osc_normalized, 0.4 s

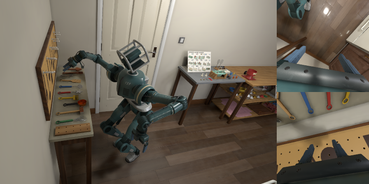R 440 -450 225, 71 -29 -64, 38 92 1, 60. L 317 471 57, 0 0 -100, 0 100 0, 110. Base. Camera 908 945 961, -61 -58 -54, -75 64 15

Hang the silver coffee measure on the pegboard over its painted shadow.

[-0.170, -0.479, -0.320, 0.134, 0.313, -0.019, -0.09, 0.000, 0.000, 0.000, 0.000, 0.000, 0.000, -1.00, -0.001, -0.002, 0.000]
